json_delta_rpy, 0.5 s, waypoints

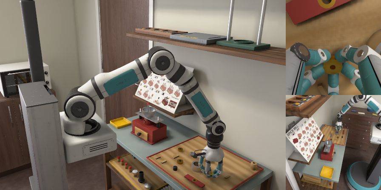R 608 -196 39, 0 0 -100, 91 42 0, 23, tips 0 -20 145, 18 -6 146, 11 15 145, -11 16 146, -19 -6 145. Camera -193 -948 818, 46 82 -34, 87 -49 0

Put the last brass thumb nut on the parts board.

{"arm": {"position": {"x": 0.1, "y": 0.7, "z": -14.8}, "rotation": {"roll": -0.2, "pitch": -0.2, "yaw": 0.0}, "grip": 0.05, "thumb": {"thumb_x": 0.0, "thumb_y": 11.6, "thumb_z": -6.2}, "index": {"index_x": -18.7, "index_y": 5.3, "index_z": -11.0}, "middle": {"middle_x": -10.7, "middle_y": -12.5, "middle_z": -9.0}, "ring": {"ring_x": 12.0, "ring_y": -15.3, "ring_z": -10.6}, "little": {"little_x": 18.0, "little_y": 4.0, "little_z": -10.0}}}
